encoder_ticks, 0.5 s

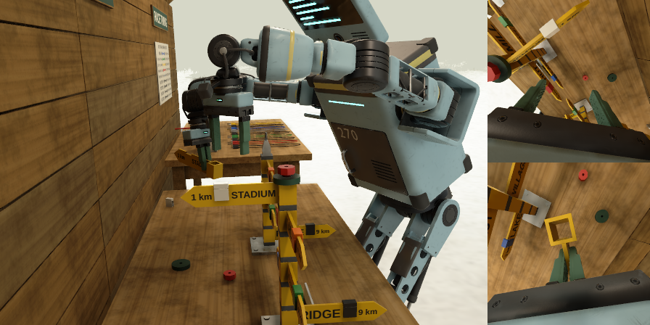R joints 125 35 -99 85 105 -81 121, 565 -178 277, -4 15 -99, 96 28 0, 5. L joints 139 18 -108 48 113 -97 49, 648 208 413, -1 0 -100, 36 -93 0, 78. Torso joints 409. Base. Camera 1038 1109 610, -41 -88 -23, -90 43 -4
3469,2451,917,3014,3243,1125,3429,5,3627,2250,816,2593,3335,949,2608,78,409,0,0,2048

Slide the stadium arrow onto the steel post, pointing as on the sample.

3576,2419,1015,3094,3384,951,3194,0,3628,2250,816,2593,3335,948,2608,78,408,0,0,2048
